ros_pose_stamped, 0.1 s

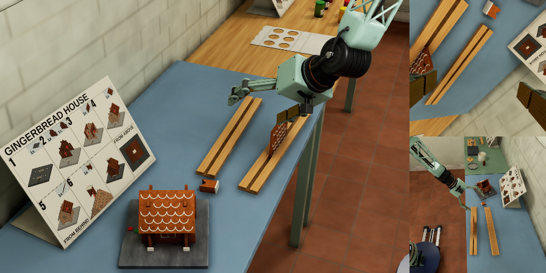R 737 300 223, 67 -22 -70, 70 51 50, 156. Base. Camera 367 1457 993, 34 -74 -58, -91 -41 -1
pose: {position: {x: 0.7369, y: 0.2999, z: 0.2226}, orientation: {x: 0.487, y: 0.784, z: 0.090, w: 0.374}}
gripper: {position: 0.1557}
base: {forward: 0.0000, left: 0.0000, turn_left: 0.000}

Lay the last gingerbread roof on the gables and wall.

pose: {position: {x: 0.7221, y: 0.2578, z: 0.2126}, orientation: {x: 0.318, y: 0.871, z: 0.050, w: 0.371}}
base: {forward: 0.0001, left: 0.0000, turn_left: 0.000}
